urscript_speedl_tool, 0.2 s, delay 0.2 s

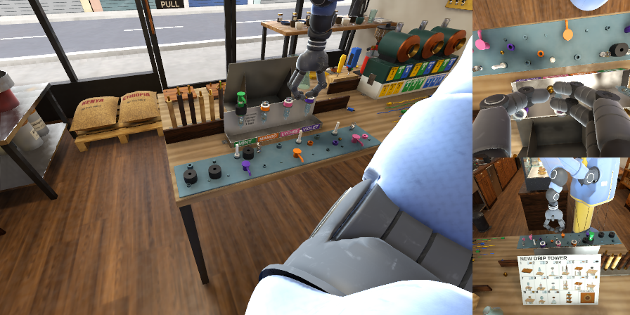R 267 379 787, -2 100 -1, -99 -2 -17, 3, tips 0 -15 158, 15 12 161, -15 9 159. Base. Camera 1374, 0 66 75, 100 0 0

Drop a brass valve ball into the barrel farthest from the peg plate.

speedl(in_tool([-0.143, -0.139, 0.042, 0.00, 0.03, -0.23]), a=5)
rq_move(255)
set_thumb([0.000, 0.000, 0.000])
set_index([0.000, 0.000, 0.000])
set_middle([0.000, 0.000, 0.000])
set_base([0.000, 0.000, 0.00])
